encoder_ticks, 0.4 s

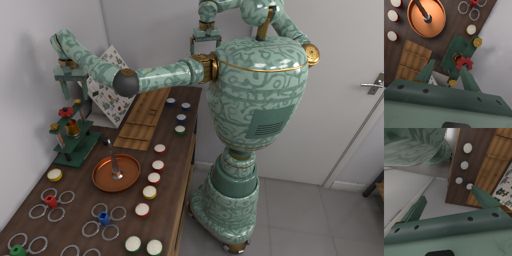R joints 133 -17 -85 87 -87 105 -109, 236 159 374, 0 -2 -100, 0 100 -2, 110. L joints 82 117 -66 79 139 -139 3, 116 731 305, -17 5 -98, 21 98 1, 62. Torso joints 378. Base. Camera -792 538 892, 71 -23 -67, -28 -96 4
3557,1859,1079,3037,1063,3239,805,110,2976,3379,1292,2952,3626,467,2080,62,378,0,0,2048

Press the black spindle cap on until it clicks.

3557,1858,1079,3036,1063,3239,805,110,2887,3488,1336,3111,3713,516,2130,66,378,0,0,2048
